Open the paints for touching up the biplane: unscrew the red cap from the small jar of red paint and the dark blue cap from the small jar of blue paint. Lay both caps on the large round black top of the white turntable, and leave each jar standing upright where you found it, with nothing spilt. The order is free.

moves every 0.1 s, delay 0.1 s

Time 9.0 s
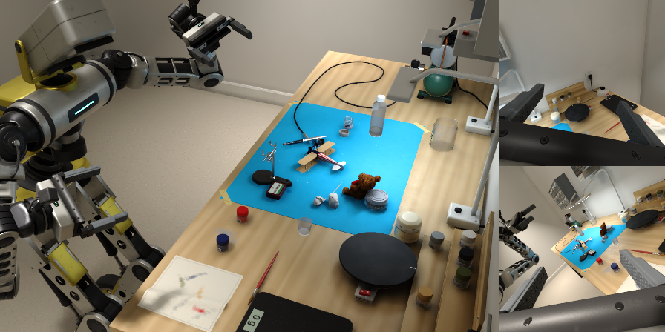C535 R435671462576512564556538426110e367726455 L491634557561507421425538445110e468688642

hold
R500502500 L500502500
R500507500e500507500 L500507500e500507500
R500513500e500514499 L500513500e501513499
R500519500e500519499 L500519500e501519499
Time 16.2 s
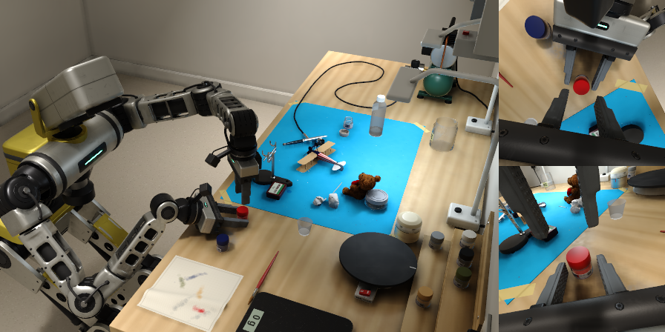C535 R499738525588537530532500405044e404764477 L498721525499600500467500594040e474685590

R501502500 L501518500
L501522500
L500521499
L500516499
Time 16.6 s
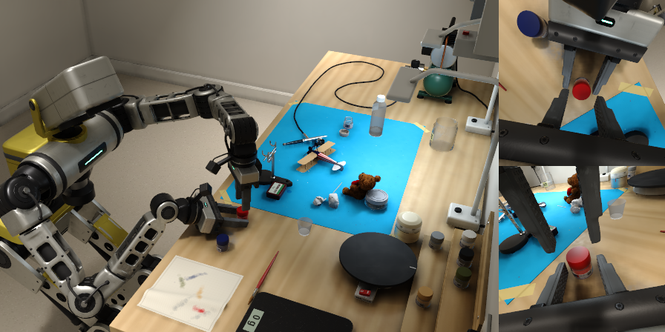C535 R499738525588537530532500405044e405764477 L498728525499600500467500594040e475688591

L500509500
hold
L500501500
hold
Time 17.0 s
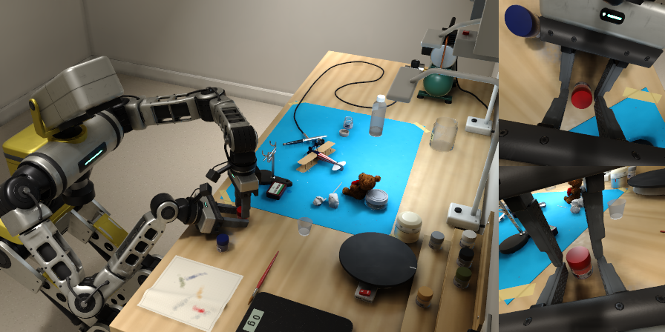C535 R499738525588537530532500405044e405764477 L498732525500600500467500594040e476690592

hold
R501502500499501501460 L501500500500500500460
R501502500499501501460
R501502499500501500467
R500502499500500500500
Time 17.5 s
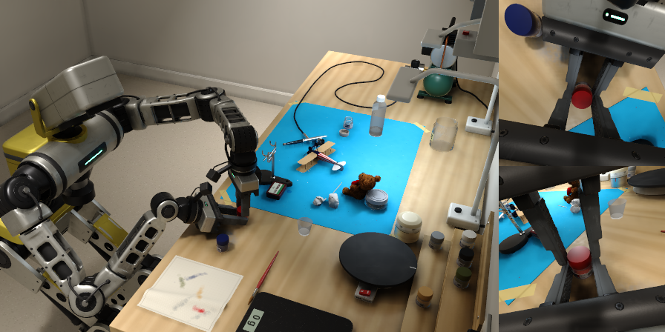C535 R499738525588537529532500405029e405763478 L498732525500600500467500594030e476690592

L500500500500494500500
L500500500500485500500
L500500500500475500500
L500500500500466500500
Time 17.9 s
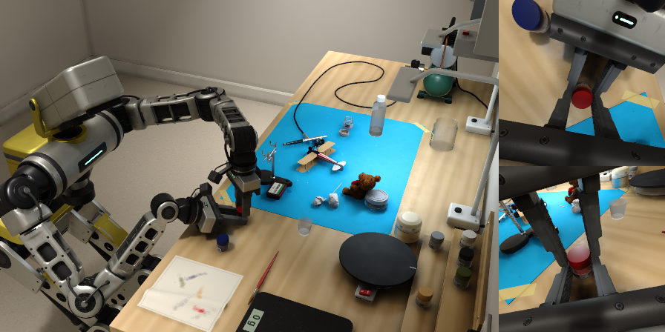C535 R499738525588537531533500406029e405763477 L498732525500600500454500589030e476690592

L500500500500457500500
L500500500500450500500
L501500499500446500500
R500502499 L501500498500444500500
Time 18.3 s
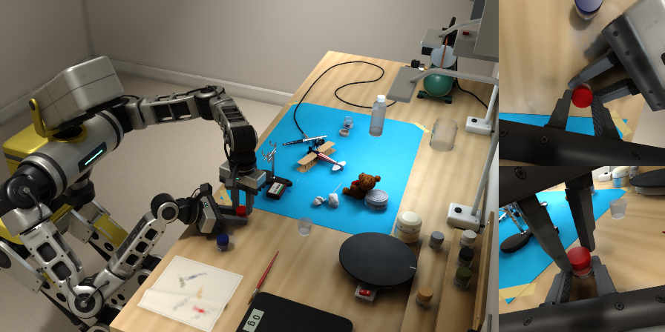C535 R499738525588537531534500406029e405763477 L498732525500600500410500543030e476689592

R500502500 L500500499500445500500
L500500499500446500500e498492499
L501500499500445500500
L501500499501446499500
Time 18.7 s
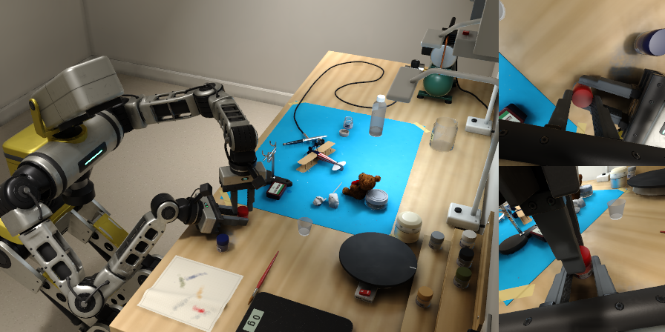C535 R499738525588537530532500405029e405763477 L498732525499600499407499463029e475687593

L501500499501446500500
L501500500501446500500
L502500500501446500500
L502500500501446500500
